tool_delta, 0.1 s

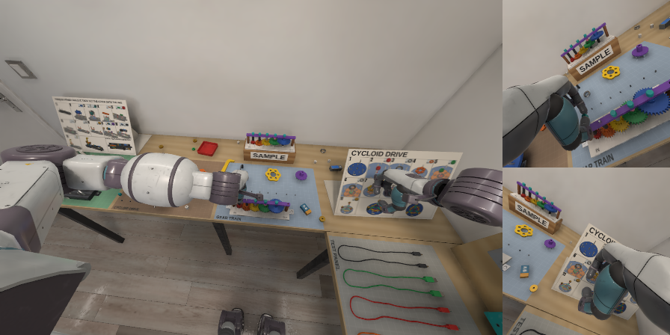R 424 495 279, 0 100 0, 14 0 99, 11, tips 24 36 133, 26 80 135, 9 54 93. L -41 612 370, 0 100 0, -9 0 -100, 0, tips 24 -43 133, 27 -71 135, 8 -56 79. Base. Head 9 50. Camera 708, 0 76 64, 100 0 0

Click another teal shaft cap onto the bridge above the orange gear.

R500499501500500500501t500500500i500500500m500500500 L519510508500500501499t501494498i501506497m500500500 B500500500
